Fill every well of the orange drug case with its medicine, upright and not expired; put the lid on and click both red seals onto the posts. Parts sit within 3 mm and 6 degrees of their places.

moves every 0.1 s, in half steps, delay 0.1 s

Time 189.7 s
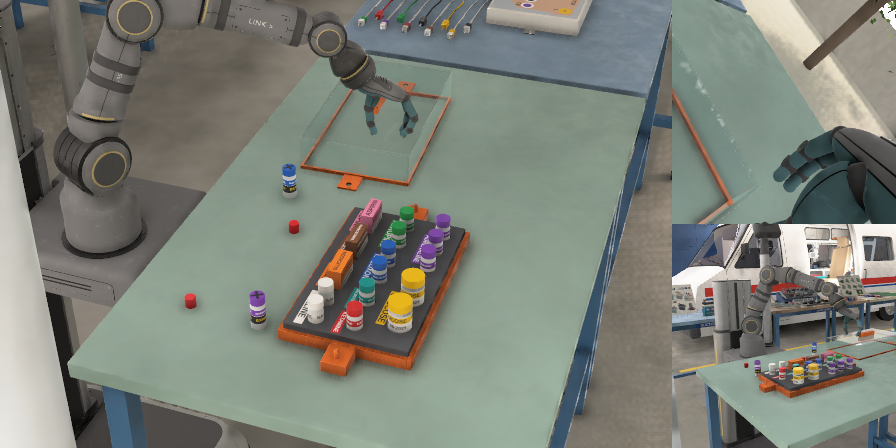C536 R521752679501600499600499496038t513514605i517564605m504565605e418691666

R495500648500528500500
R494500646501528502500
R494502640501526502500
R494506629501524502500
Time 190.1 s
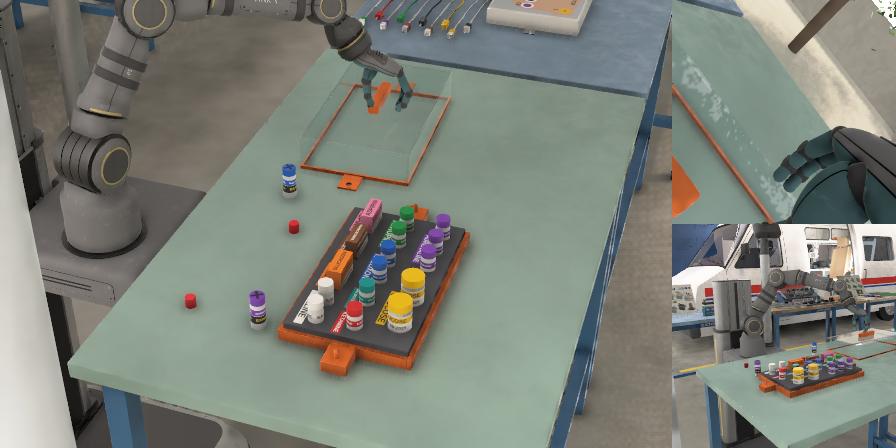C536 R520752703500600499598500480038t513514605i517564605m504565605e421698679

R495510603500518500500
R496512572502514499500
R498510539
hold
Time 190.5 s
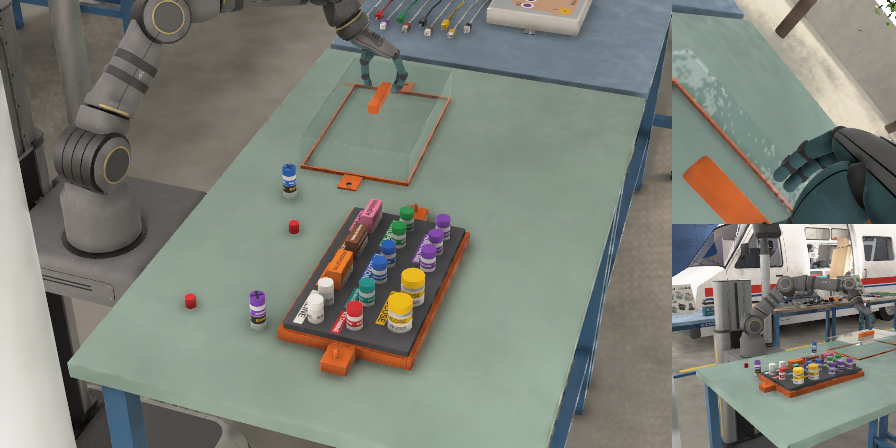C536 R519754719500600499595500470038t513514605i517564605m504565605e425706687

hold
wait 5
R500498496
hold
hold
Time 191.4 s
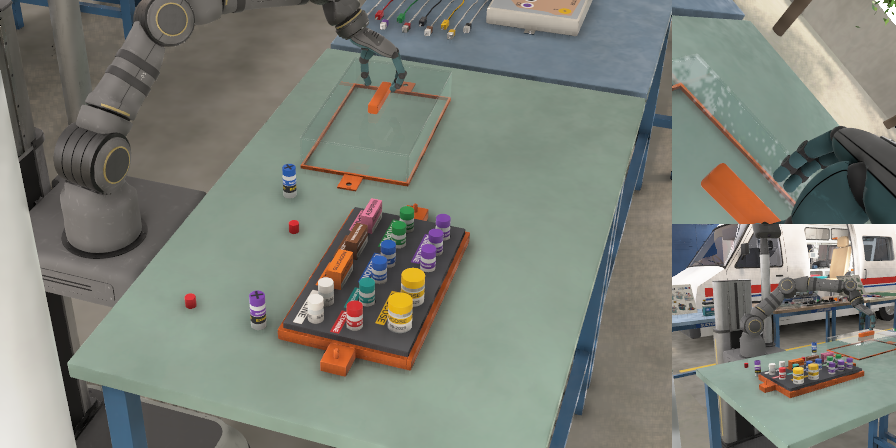C536 R519754721500600500595500469038t513514605i517564605m504565605e425706687

hold
hold
R499516498t500506500i500495500m500495500
R500532500
R500544500i500495500m500495500
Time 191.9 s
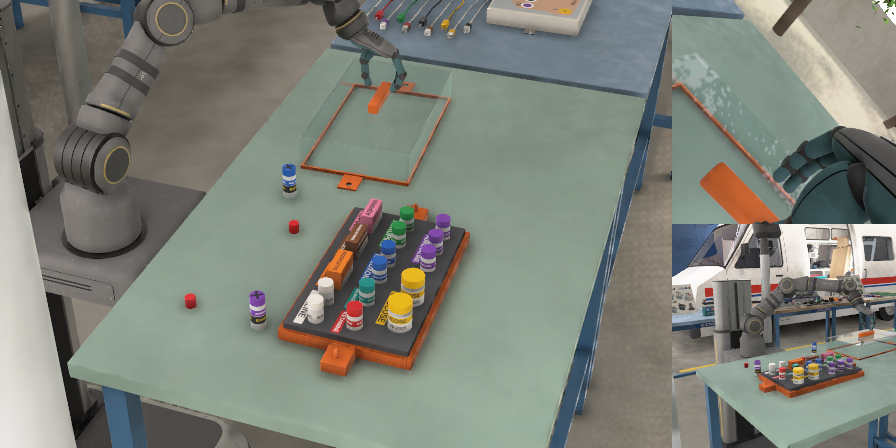C536 R519756720500600500595500469031t513517605i517561605m504562605e425706687

R500544500t500505500i500495500m500495500
R499530498t500504500i500495500m500495500
R499516498t500505500i500495500m500495500
Rt500505500i500495500m500495500
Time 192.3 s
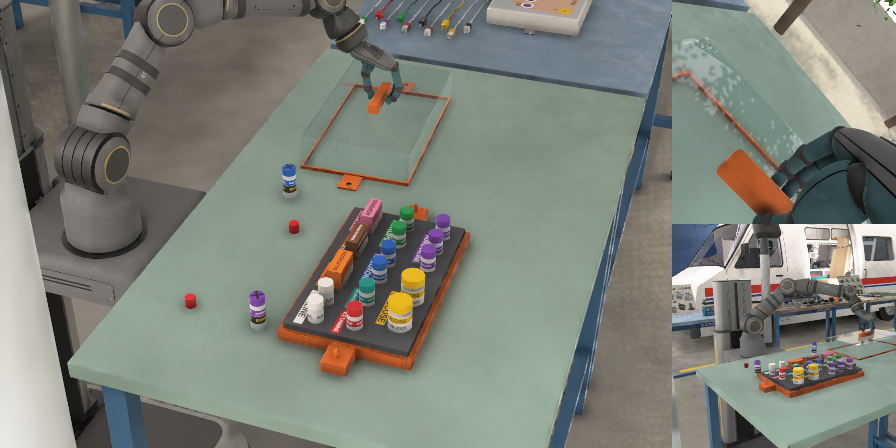C536 R519762721500600500595500469021t513522605i517555605m504556605e425707688

Rt500505500i500495500m500495500
Rt500499500i500495500m500495500
Rt501508498i500495499m500498499
Rt502524490i500485494m500493496
Rt505538481i499477489m500489494
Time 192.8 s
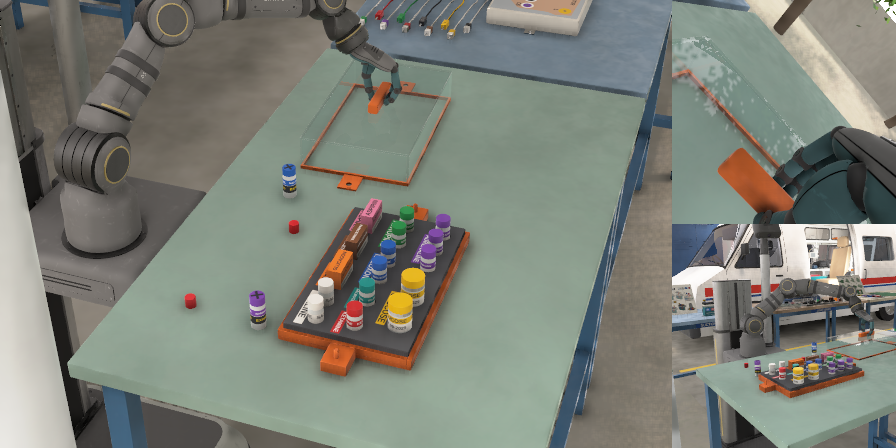C536 R519762721500600500595500469015t513525604i518552605m504552605e425707688

Rt505540477i499475486m500487493
Ri498474486
Rt506539478m501486494
R500498496
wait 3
R501486497
R501472497
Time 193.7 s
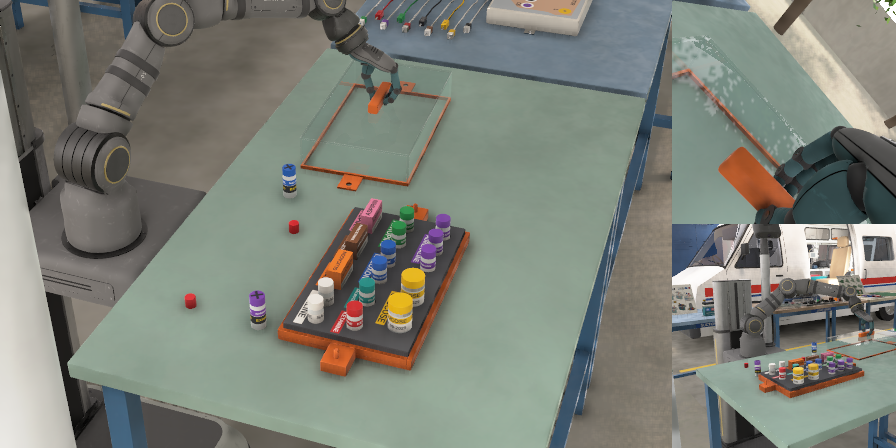C536 R519762721500600500595500469013t513526604i518551605m504552605e425707688

R501450497
R499428498500500500500
R499408498
R499398498
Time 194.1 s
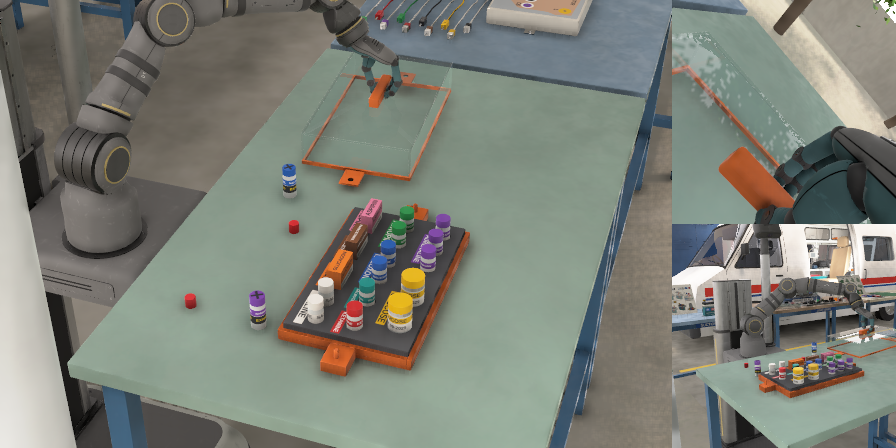C536 R519755721500600500595500469013t513526604i518551605m504552605e425706687

R499402498
R499414496
R499432496
R499448496
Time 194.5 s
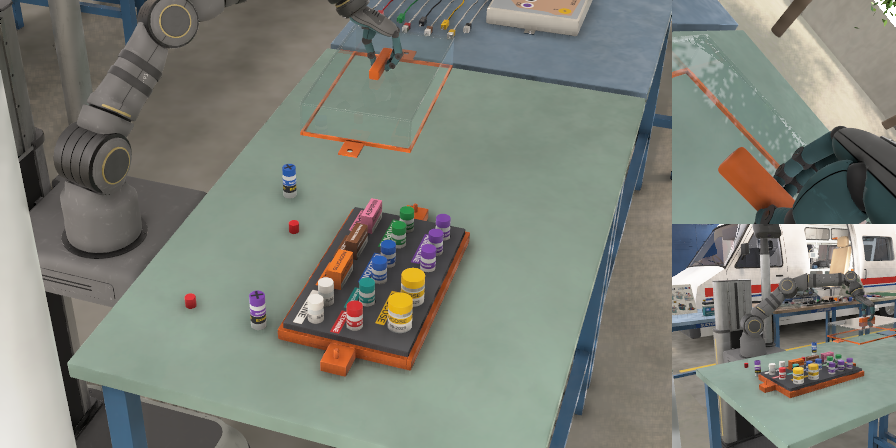C536 R519741721500600500595500469013t513526604i518551605m504552605e428707685

hold
hold
R499492498
hold
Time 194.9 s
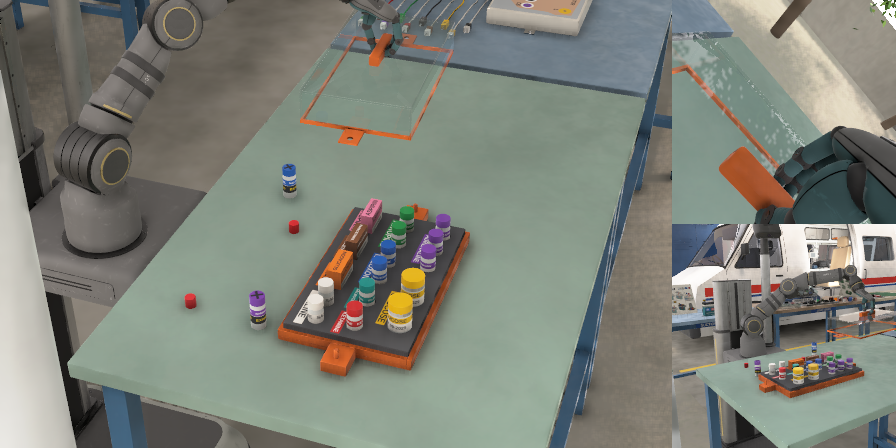C536 R519736721500600500595500469013t513526604i518551605m504552605e429707685

hold
hold
Rt507539478m500486493
hold
